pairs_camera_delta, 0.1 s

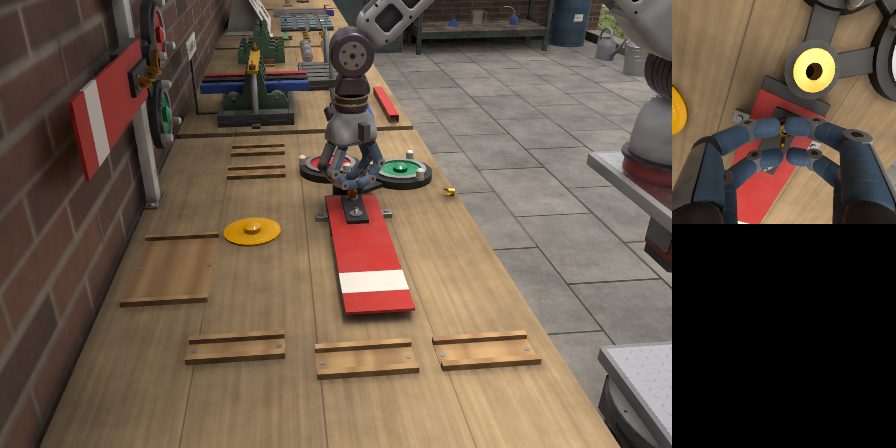R 30 -74 1136, 1 89 46, 86 -25 45, 3, tips 18 -11 129, 18 9 130, -18 10 131, -18 -9 130. Base. Camera 522, -1 -88 -47

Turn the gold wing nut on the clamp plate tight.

position x=+0 y=+0 z=+0 rotation rx=-0.3 ry=-28.2 rz=-14.9 grip=+9 thumb thumb_x=+0 thumb_y=-3 thumb_z=+1 index index_x=+0 index_y=+6 index_z=+0 middle middle_x=+0 middle_y=+5 middle_z=+0 ring ring_x=+0 ring_y=-6 ring_z=+0 | base forward=+0 left=+0 turn_left=+0.0
